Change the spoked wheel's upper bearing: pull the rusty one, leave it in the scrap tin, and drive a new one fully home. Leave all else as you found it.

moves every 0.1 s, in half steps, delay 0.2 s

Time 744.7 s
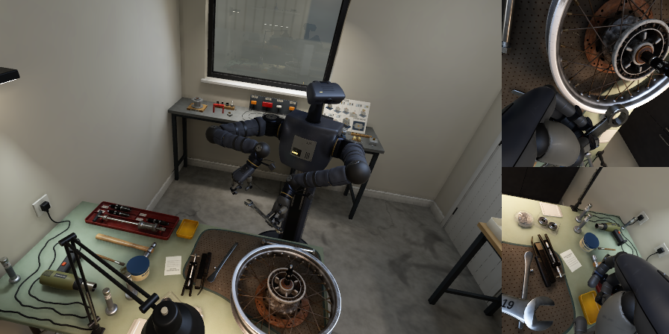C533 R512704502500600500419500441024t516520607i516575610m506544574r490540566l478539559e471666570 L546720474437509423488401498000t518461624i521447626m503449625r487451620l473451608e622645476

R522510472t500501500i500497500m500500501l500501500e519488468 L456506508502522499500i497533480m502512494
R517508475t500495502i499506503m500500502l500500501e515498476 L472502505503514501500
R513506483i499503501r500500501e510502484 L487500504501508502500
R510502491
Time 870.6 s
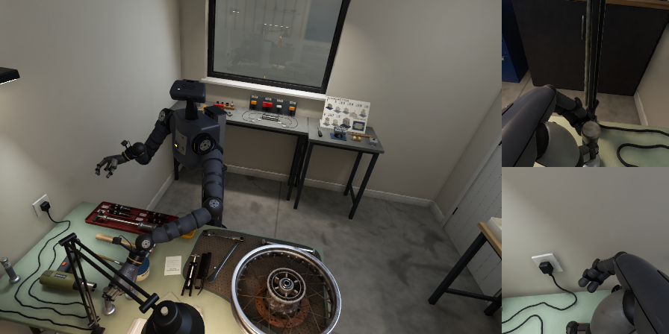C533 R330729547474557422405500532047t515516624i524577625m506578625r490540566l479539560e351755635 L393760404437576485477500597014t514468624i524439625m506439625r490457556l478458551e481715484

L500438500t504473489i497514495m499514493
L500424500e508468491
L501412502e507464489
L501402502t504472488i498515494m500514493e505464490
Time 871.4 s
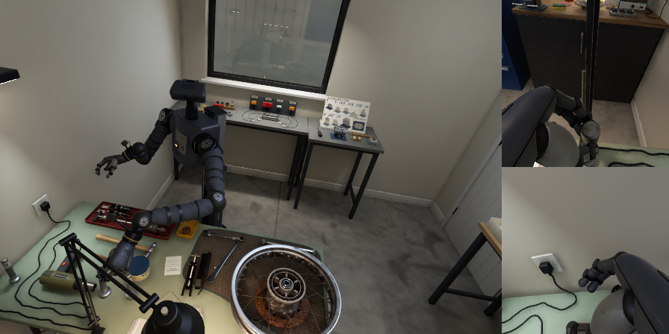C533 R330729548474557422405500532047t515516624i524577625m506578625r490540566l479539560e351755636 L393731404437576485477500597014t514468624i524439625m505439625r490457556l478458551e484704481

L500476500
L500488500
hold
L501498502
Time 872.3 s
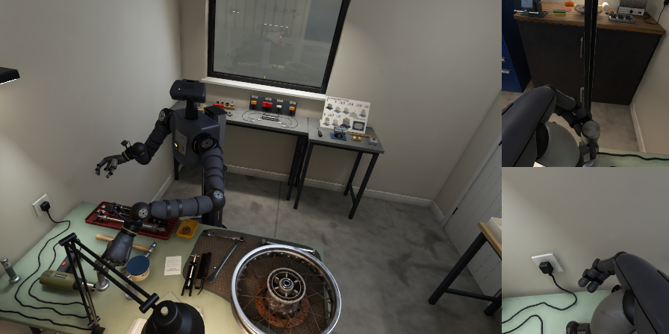C533 R330729547474557422405500532047t515516624i524577625m506578625r490540566l479539560e351755635 L393720404437576485477500597014t514468624i524439625m505439625r490457556l478458551e484701481

L587490528500478500500
L604490533500474500500
L611488535500472500500
L613488536500470500500
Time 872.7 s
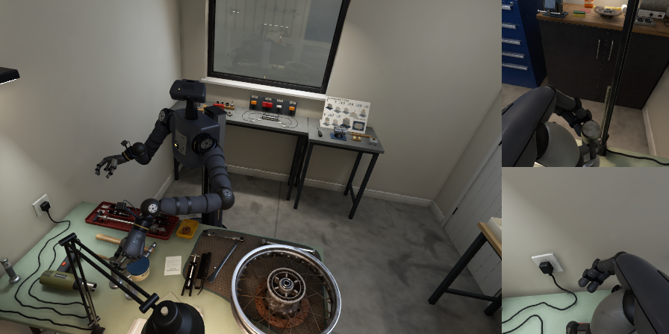C533 R330729547474557422405500532047t515516624i524577625m506578625r490540566l479539560e351755635 L407720408440577478465500594014t514468624i524439625m505439625r490457556l478458551e496699484

L615488536500470500500t504471488
L615488536502470499500
L615488536502470499500m501515493
L615490536502470499500e559438556
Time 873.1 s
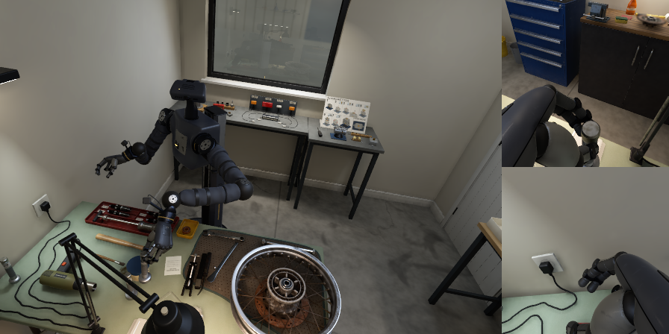C533 R330729547474557422405500532047t515516624i524577625m506578625r490540566l479539560e351755636 L432717415446576464445500583014t514468624i524439625m505439625r490457556l478458551e515688492

L614490534500470500500e552440561
L616490531500470500500e547442565
L615492529502470499500
L614492521502470499500
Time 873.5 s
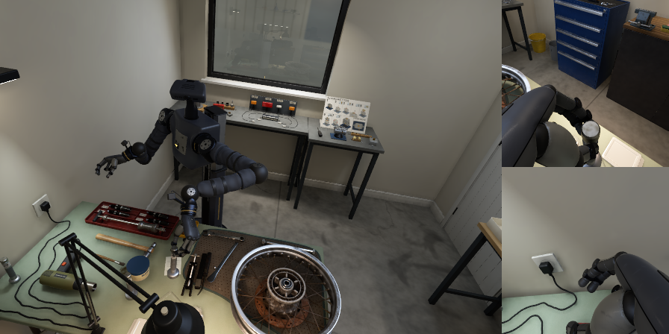C533 R330729547474557422405500532047t515516624i524577625m506578625r490540566l479539560e351755636 L458715422455576453427500569014t514468624i524439625m507439625r490457556l478458551e529674505

L616496514502472499500t504472489m499514493
L616498508502474499500
L617498503502474499500
L618498501502474499500
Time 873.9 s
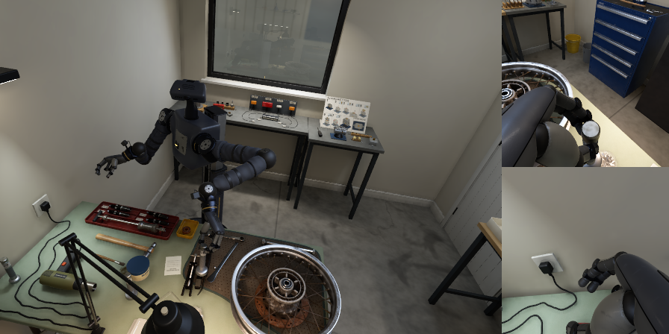C533 R330729548474557422405500532047t515516624i524577625m506578625r490540566l479539560e351755635 L484714426467577445414500551014t514468624i524439625m507439625r490457556l478458551e536663519

L616500501502472499500
L616500501502472499500
L616500501502474499500
L616498501502474499500t505473489i497514494
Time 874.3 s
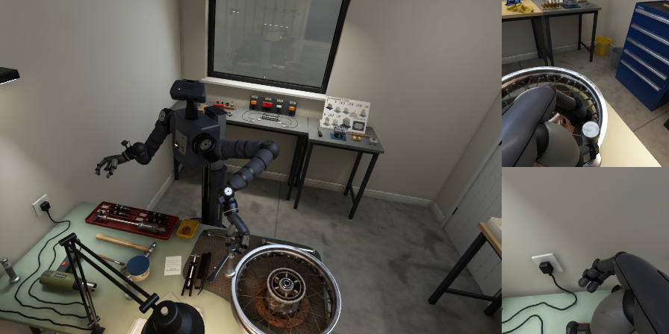C533 R330729548474557422405500532047t515516624i524577625m506578625r490540566l479539560e351755635 L507714426477577441406499535014t514468624i524439625m507439625r490457556l478458551e539658528

L616498501502474499500
L616498501500474500500
L614500502502474499500t504472488m498514493
L608502502502476499500t504470487i498515494m498515493
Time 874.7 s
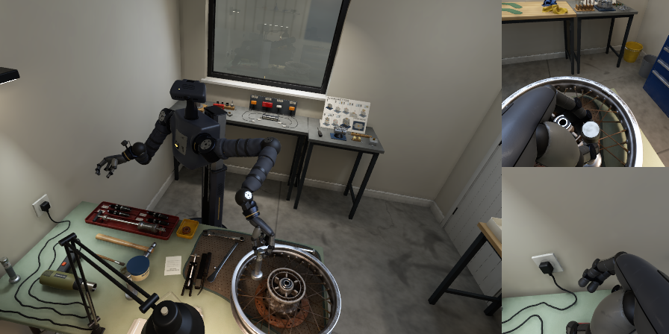C533 R330729548474557422405500532047t515516624i524577625m506578625r490540566l479539560e351755635 L537715426491578439401498513014t515469624i523439625m507439625r490457556l478458551e541656533

L589508502502478499500
L568514501499482498500t504469486i498516493
L542522501499490498500
L519524500500496500500
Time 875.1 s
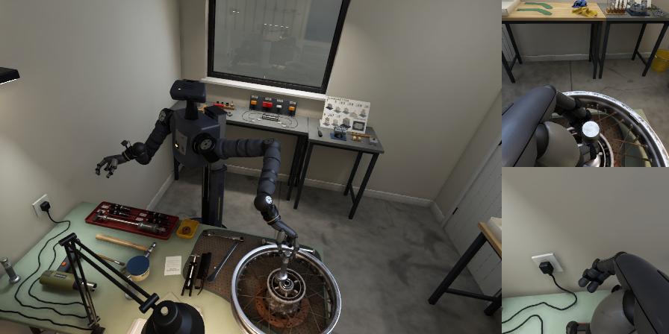C533 R330729548474557422405500532047t515516624i524577625m506578625r490540566l479539560e351755635 L561716426502579439400498494014t515468624i524439625m506439625r490457556l478458551e541658532

L507520502
L503514501
L498506501t505469486i497516494m500516492
hold
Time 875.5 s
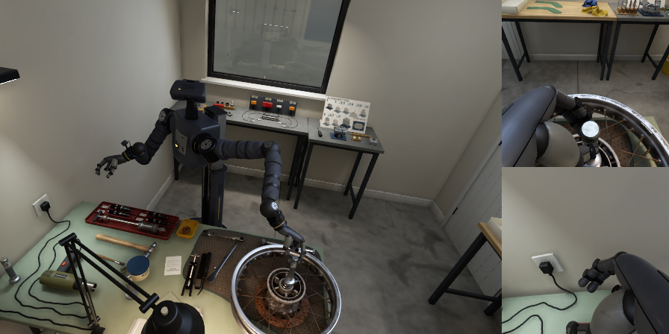C533 R330729547474557422405500532047t515516624i524577625m506578625r490540566l479539560e351755635 L568721426505579439401498490014t515468624i524439625m506439625r490457556l478458551e541660530

hold
L499498503
Lt504470487
hold
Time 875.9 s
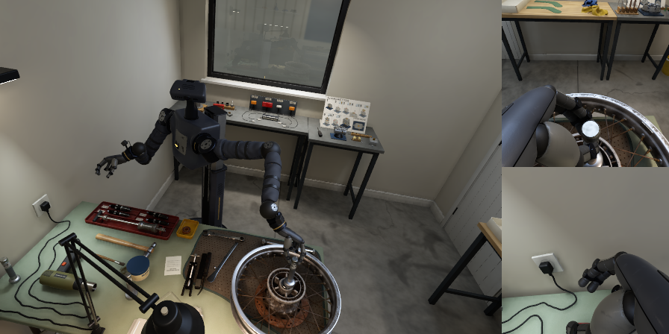C533 R330729547474557422405500532047t515516624i524577625m506578625r490540566l479539560e351755635 L568723426505579439401498490014t515468624i524439625m508439625r490457556l478458551e541660530

Lt504472488i497515494m498515492
hold
L499498503502498499500
L499500504504498501500
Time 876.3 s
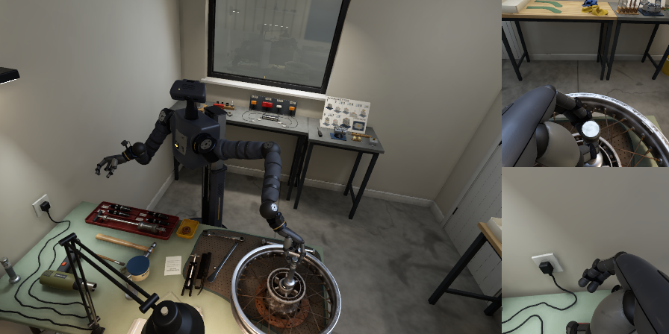C533 R330729547474557422405500532047t515516624i524577625m506578625r490540566l479539560e351755635 L568723426505579439401498490014t515468624i524439625m508439625r490457556l478458551e541660530

L497504503508500504500
L497504503508502504500
L497506505507500502500
L499504504507500502500
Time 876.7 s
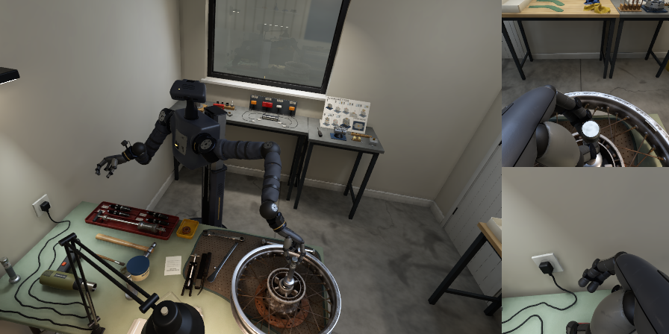C533 R330729547474557422405500532047t515516624i524577625m506578625r490540566l479539560e351755635 L567723427504581442401498489014t515468624i524439625m507439625r490457556l478458551e541660529

L499504503
L499502503
L499502503
hold
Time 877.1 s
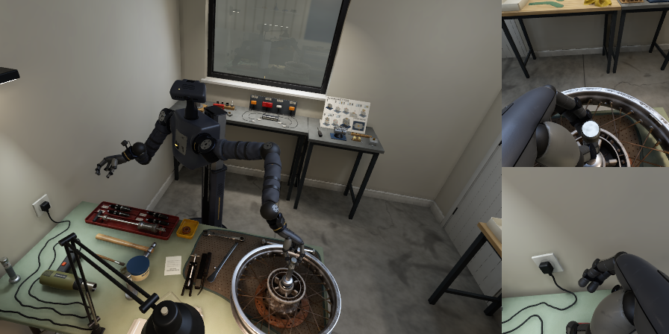C533 R330729547474557422405500532047t515516624i524577625m506578625r490540566l479539560e351755635 L567725427503584446401496489014t515468624i524439625m507439625r490457556l478458551e540661528

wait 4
L499498503
hold
hold
hold
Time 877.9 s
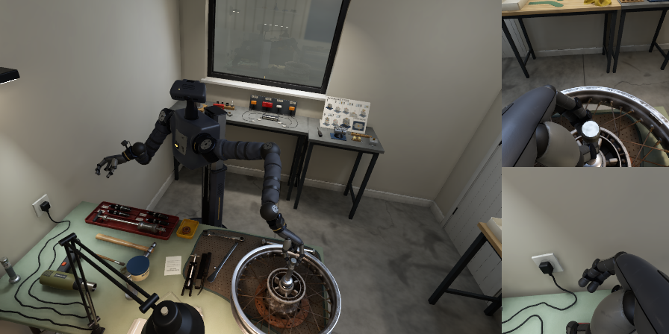C533 R330729547474557422405500532047t515516624i524577625m506578625r490540566l479539560e351755635 L567726428503584446401496489014t515468624i524439625m507439625r490457556l478458551e540661528

L498498501
L498500501
L498502501499500498500
L501502502t505471487
L501504502
L501504502
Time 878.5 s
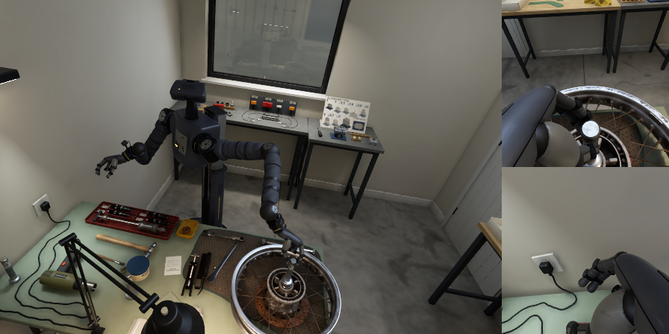C533 R330729547474557422405500532047t515516624i524577625m506578625r490540566l479539560e351755635 L567726427503584446401497489014t515468624i524439625m507439625r490457556l478458551e540661528

L499504503
hold
L500504500t504470487m498516492
hold
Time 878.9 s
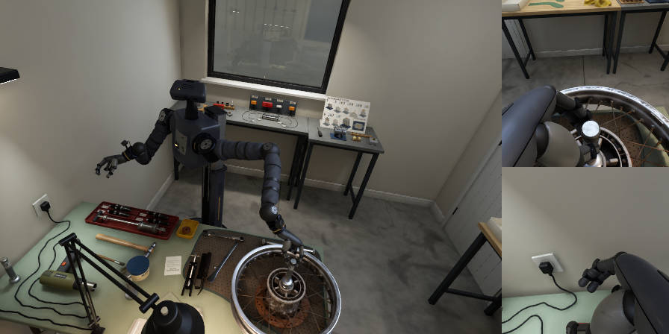C533 R330729548474557422405500532047t515516624i524577625m506578625r490540566l479539560e351755635 L567727428504584445401497489014t516468624i524439625m507439625r490457556l478458551e540661528

L500504500500500500500
hold
Lt504469486i497516494
L499506498t503473489i498512495m500512494
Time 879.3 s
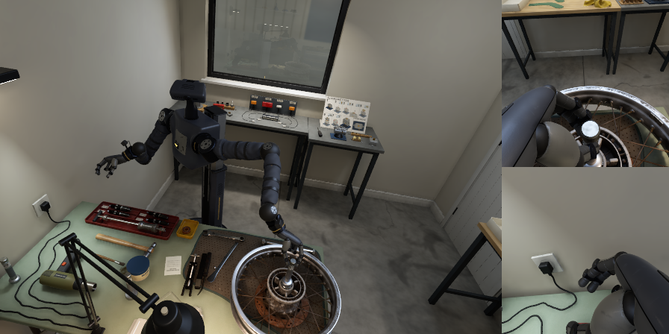C533 R330729548474557422405500532047t515516624i524577625m506578625r490540566l479539560e351755635 L567727428504583445401498489014t515468624i524439625m506439625r490457556l478458551e540661528

Lt503479492i498508498r500500501
Lt501496501i500488504m500498500r500505511l501504504
Lt500524503i499468503m499478503r499500541l503507524
Lt498537501i499465501m500463502r496463564l500490549
Lt499541498i497476498m498460500r496439554l494451552
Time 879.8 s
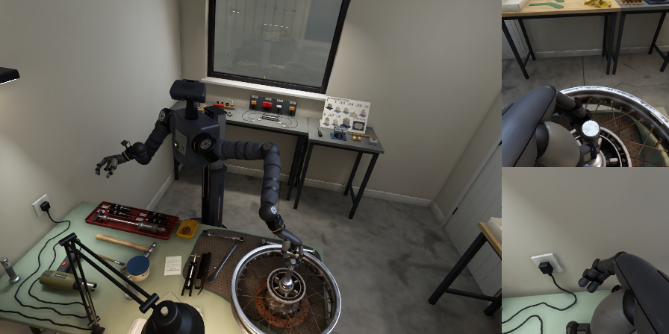C533 R330729548474557422405500532047t515516624i524577625m506578625r490540566l479539560e351755635 L567727428504583445401498489015t516468624i523437626m506438625r490459558l478459552e540661527

Lt500526496i498483495r498441527l491437530
Lr500464502l493447503
Lm500496499r501484498l498478495
Ll500490495
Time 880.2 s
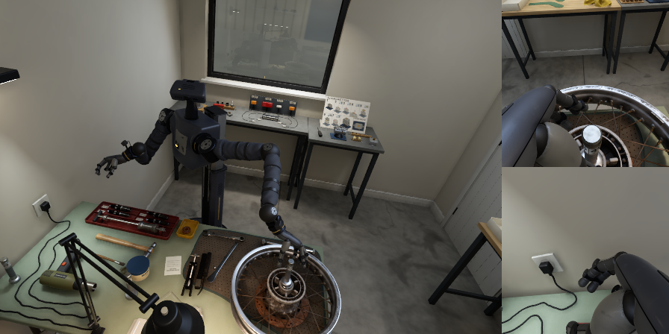C533 R330729548474557422405500532047t515516624i524577625m506578625r490540566l479539560e351755635 L567728428504584445401497489092t515508624i521403627m504397626r487409624l475422610e540661527

Lr500497499l500495497
hold
L501498502t500496501i500499500m500502500r500501499l500502501
L499492504t500490502i500507500m500510500r500510500l500505503
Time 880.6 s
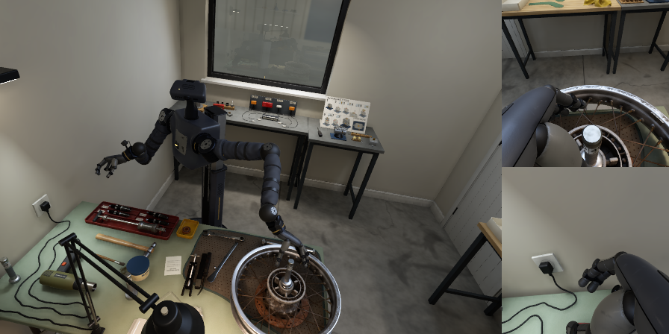C533 R330729548474557422405500532047t515516624i524577625m506578625r490540566l479539560e351755635 L567728428504584445401497489096t515512623i521399626m504394625r487394622l472399604e540661527

L499484509t500491501i500509500m500512500r500512500
L497470518t500493501i500509500m500512500r500512500l500504502
L499454528t500496500i500502499m500505500r500505500
L495442535t500496500i500502500m500504500r500503500l500503501
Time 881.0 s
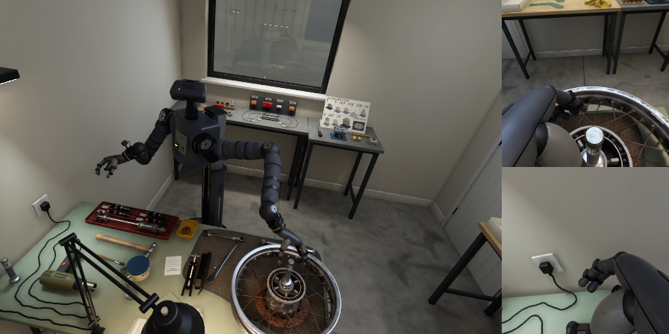C533 R330729547474557422405500532047t515516624i524577625m506578625r490540566l479539560e351755635 L567726429504584445401497489083t515503625i521407626m504404625r487404622l472404606e540660528

L490438539504504499500t500495500i500503500m500504500r500503500l500504501
L474454536513514500500t500489500i500511500m500512500r500511500l500510502
L456482527526526502500t500489500i500511500m500512500r500512500l500509501
L434514516539540504500t500489500i500510500m500510500r500511500l500508501
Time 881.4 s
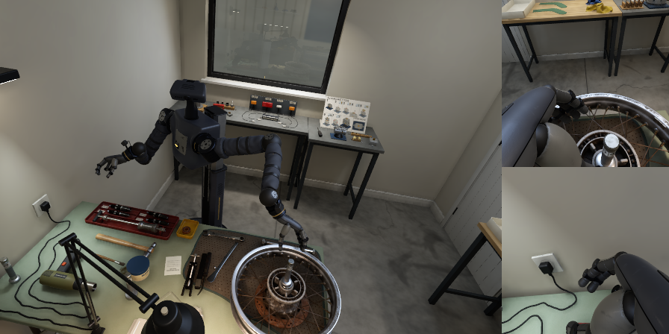C533 R330729548474557422405500532047t515516624i524577625m506578625r490540566l479539560e351755635 L565713437503585447400498492073t515498625i521410626m504410625r487409622l473408608e541654537

L412542508551554506500t500497500r500505500l500505500
L398558504555564507500t499497500
L390562505555572507500t500497500
L387560508553578508500i500503499m500502499
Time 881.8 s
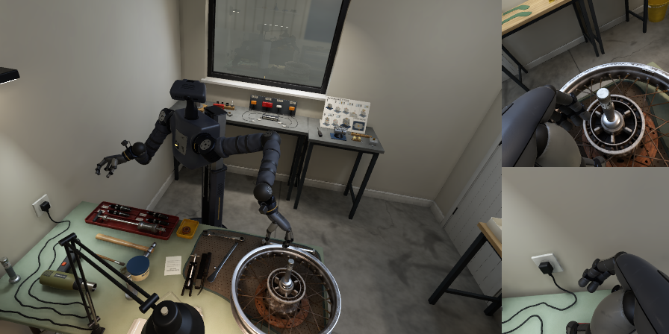C533 R330729548474557422405500532047t515516624i524577625m506578625r490540566l479539560e351755635 L548719442487597478403492524051t515487625i521422626m504422626r487421622l472419609e540651538

L384556511551582508500t500500499i500500499m499500500
L383552516547584510500t500499500
L382548518544586513500
L380544519540588514500
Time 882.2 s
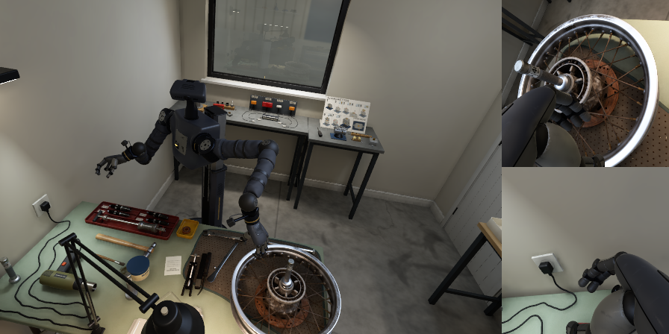C533 R330729548474557422405500532047t515516624i524577625m506578625r490540566l479539560e351755635 L522732446484595528433468568047t515485624i521423625m504422625r487421622l473420609e538657526

L380542521537590515500i500500501
L383538522533592516500
L384534524530592520500
L385530528527590523500
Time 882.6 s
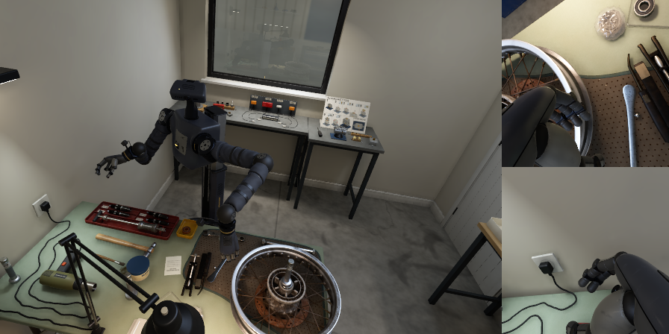C533 R330729548474557422405500532047t515516624i524577625m506578625r490540566l479539560e351755635 L496741451506580560491441580047t515484625i521422625m504422625r487421622l473420609e533667512

L387528527525590523500
L387524529523592524500
L387522529521592527500
L390522530518592530500
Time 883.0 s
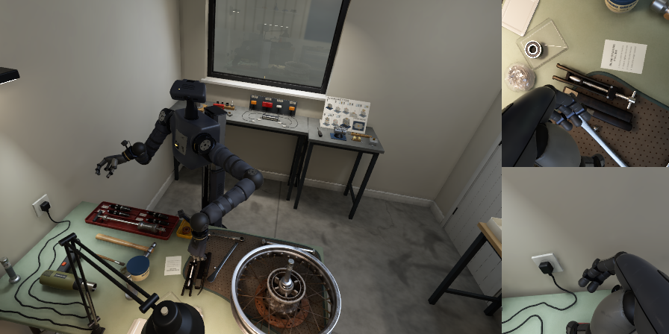C533 R330729548474557422405500532047t515516624i524577625m506578625r490540566l479539560e351755635 L475747457533572561545431557047t515484625i521422626m504422625r487421622l473420609e523681498

L390520530516590530500e426554461
L392516531517590532500
L392514531516590535500
L393516533514590535500
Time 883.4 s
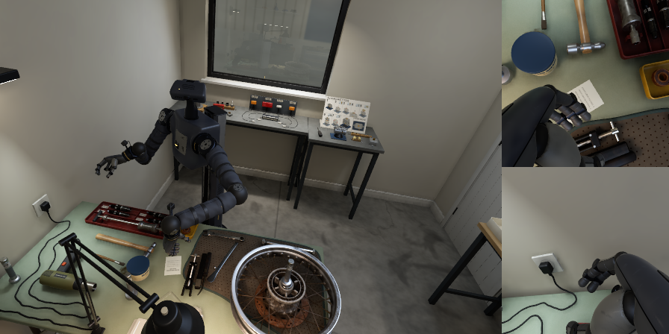C533 R330729548474557422405500532047t515516624i524577625m506578625r490540566l479539560e351755635 L448752463556575536582443492047t515484625i521422626m504422625r487421622l473420609e507695488

L393514533514588537500
L396512535515588539500
L396512535515588539500
L396510535516588541500e400522497
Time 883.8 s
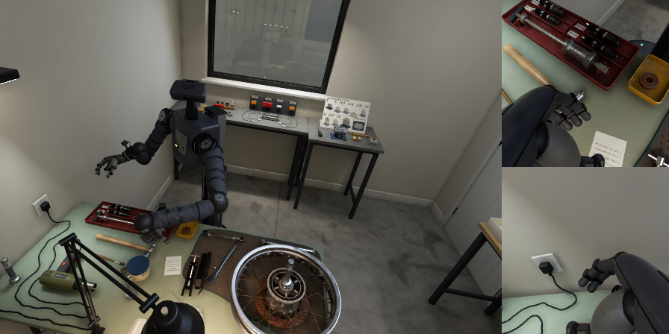C533 R330729548474557422405500532047t515516624i524577625m506578625r490540566l479539560e351755635 L427755469551585511571466439047t515484625i521422626m504422625r487421622l473420609e487706482

L396510537516586543500e402516503
L404508534515578539500e411500504
L416508532512568536500e422494505
L438504523509550528500
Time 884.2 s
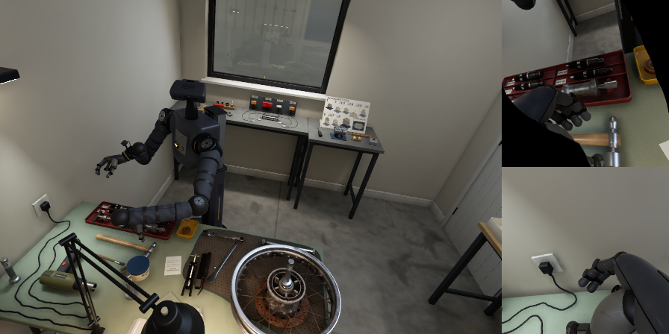C533 R330729548474557422405500532047t515516624i524577625m506578625r490540566l479539560e351755635 L400758477520598497515494401047t515484625i521422626m504422625r487421622l473420609e465711482

L461504515506534517500
L481502506503518509500e480494502
Le495492497
hold
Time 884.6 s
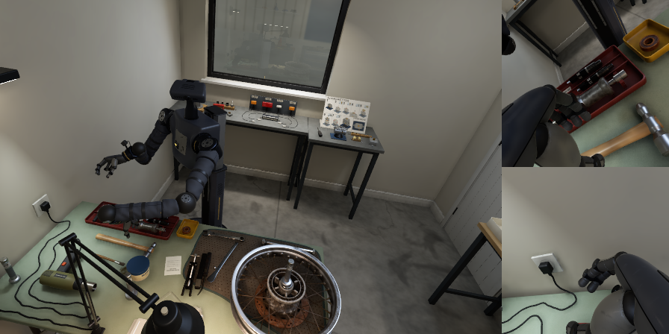C533 R330729548474557422405500532047t515516624i524577625m506578625r490540566l479539560e351755635 L387760482501600499481500402047t515484625i521422626m504422625r487421622l473420609e451711484

hold
hold
hold
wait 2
L502502499
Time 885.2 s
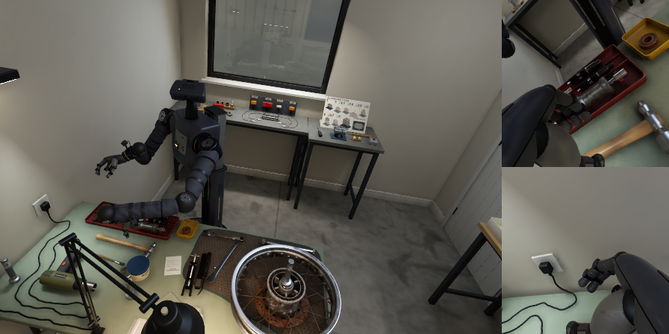C533 R330729548474557422405500532047t515516624i524577625m506578625r490540566l479539560e351755635 L386760482500600500481500402047t515484625i521422626m504422625r487421622l473420609e450710483

hold
L500500500
hold
L498502501
L499510503
L499522504
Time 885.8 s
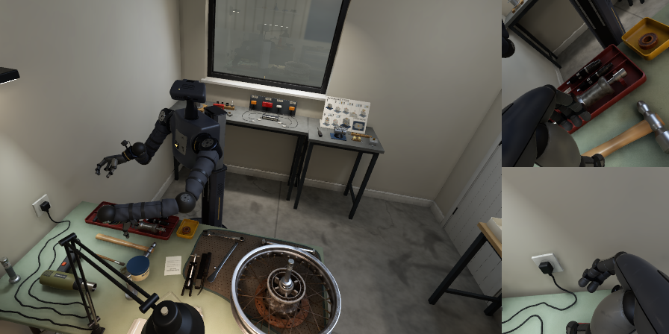C533 R330729548474557422405500532047t515516624i524577625m506578625r490540566l479539560e351755635 L386760482500600500481500402047t515484625i521422626m504422625r487421622l473420609e451710484

L500538506500502500500
L499552511
L500562513
L499564511501502502500
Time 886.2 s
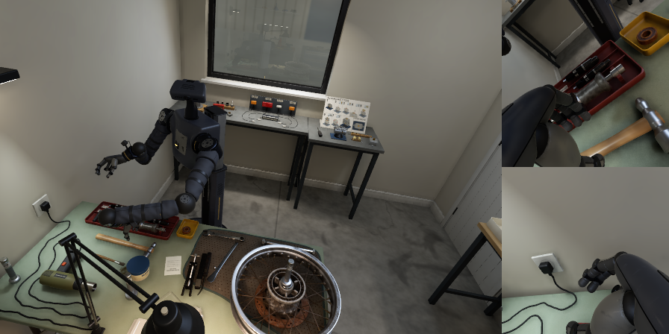C533 R330729548474557422405500532047t515516624i524577625m506578625r490540566l479539560e351755635 L386766483500600500480500402047t515484625i521422626m504422625r487421622l473420609e450712484

L500560506
L499552504
L499542504500500500500
L501534502
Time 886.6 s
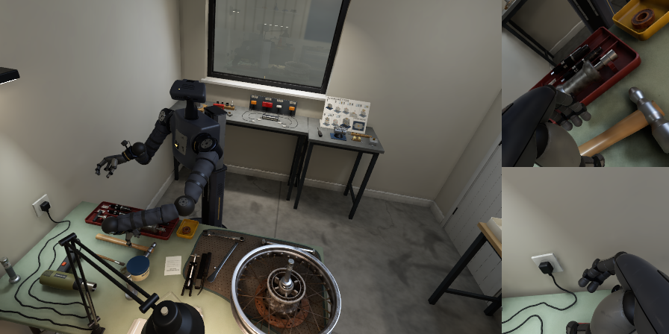C533 R330729548474557422405500532047t515516624i524577625m506578625r490540566l479539560e351755635 L386780485500600500479500402047t515484625i521422626m504422625r487421622l473420609e449718487

L498526501
L498520501
L500514500
L502508499
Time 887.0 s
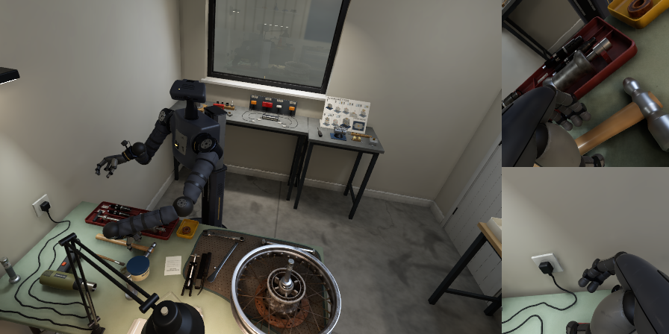C533 R330729548474557422405500532047t515516624i524577625m506578625r490540566l479539560e351755635 L386787485500600500479500402047t515484625i521422626m504422625r487421622l473420609e447721489

hold
L500500500
Lt500495500i500506500m500505500r500505500l500505500
hold
Lt500495500i500506500m500505500r500505500l500505500
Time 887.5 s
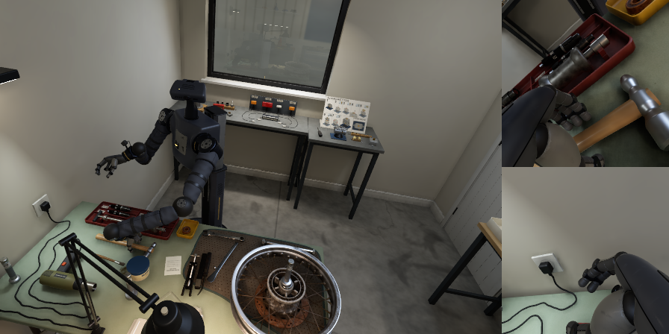C533 R330729548474557422405500532047t515516624i524577625m506578625r490540566l479539560e351755635 L386789485500600500479500402047t515484625i521422626m504422625r487421622l473420609e446722490

Lt500495500i500507500m500505500r500505500l500505500
Lt500495500i500506500m500505500r500505500l500505500
Lt500495500i500507500m500505500r500505500l500505500
Lt500495500i500507500m500506500r500505500l500505500
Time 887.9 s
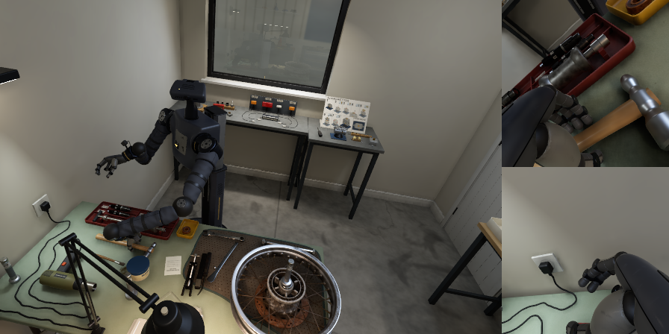C533 R330729548474557422405500532047t515516624i524577625m506578625r490540566l479539560e351755635 L386789485500600500479500402035t515478625i521429626m504428625r487427622l472426609e446722490

Lt499495500i500507500m500506500r500505500l500505500
Lt499495500i500507500m500506500r500505500l500505500
Lt500499500i500502500m500506500r500505500l500505500
Li500501499m500503500r500505500l500505500
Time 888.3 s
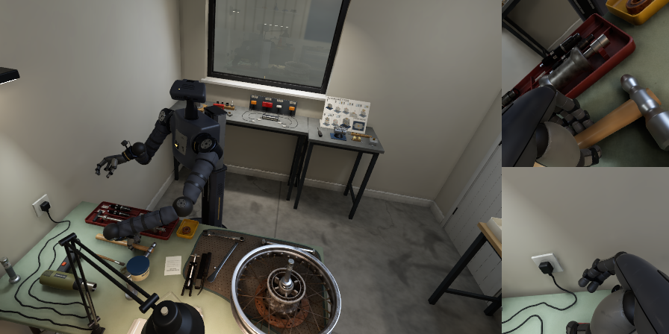C533 R330729548474557422405500532047t515516624i524577625m506578625r490540566l479539560e351755635 L386789485500600500479500402023t516473625i521437626m504434626r487433622l472431609e446722490

Lt501483495i500511496m501503498r500509500l500508500
Lt504464485i499520492m501507496r500504499
Lt506450472i499528487m501512494r501507497
Lt507450471r501510496
